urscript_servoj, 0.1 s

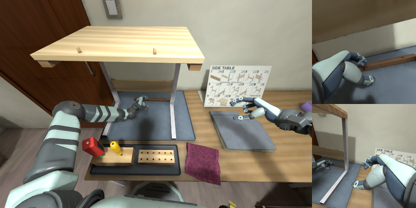R joints 147 101 71 131 59 -13 -27, 415 -276 301, 21 70 -68, 98 -11 19, 50, tips 13 8 105, 20 71 105, 5 70 105, -9 34 56. L joints 93 32 42 87 -18 39 -28, 664 125 42, 51 -52 -69, -86 -34 -38, 42, tips 12 -12 105, 20 -66 106, 5 -66 105, -8 -34 55. Torso joints 628. Base. Head 6 48. Camera 132 6 620, 67 7 -74, 10 -100 0
servoj([2.5700, 1.7643, 1.2390, 2.2893, 1.0303, -0.2182, -0.4634]) # right
rq_move(97) # right
set_thumb([0.013, 0.008, 0.105]) # right
set_index([0.020, 0.071, 0.105]) # right
set_middle([0.005, 0.070, 0.105]) # right
set_ring([-0.009, 0.034, 0.056]) # right
servoj([1.6153, 0.5542, 0.7400, 1.5221, -0.3186, 0.6762, -0.4803]) # left
rq_move(123) # left
set_thumb([0.012, -0.012, 0.105]) # left
set_index([0.020, -0.066, 0.106]) # left
set_middle([0.005, -0.066, 0.105]) # left
set_ring([-0.008, -0.034, 0.055]) # left
set_torso([0.628])
set_base([0.000, 0.000, 0.0000])
set_head([0.0968, 0.8346])

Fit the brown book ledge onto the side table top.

set_thumb([0.013, 0.009, 0.105]) # right
servoj([1.6087, 0.5448, 0.7444, 1.4946, -0.3107, 0.6621, -0.4690]) # left
rq_move(122) # left
set_middle([0.006, -0.066, 0.105]) # left
